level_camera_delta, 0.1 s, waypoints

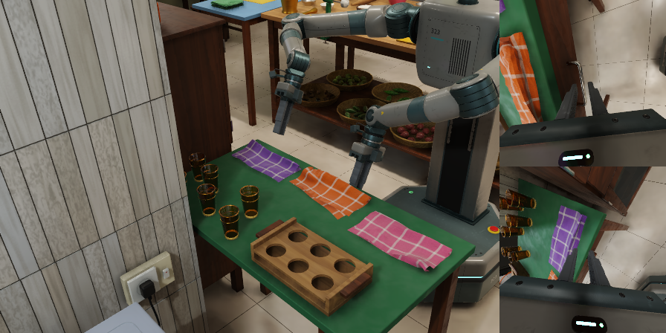R 51 838 1602, -32 82 -47, 47 57 67, 26. L 284 955 1359, -32 91 -27, 69 42 59, 26. Base. Camera 1648, -3 52 85, 100 7 0

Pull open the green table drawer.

R500500500500499500500 L498507498500500500500 B500500500
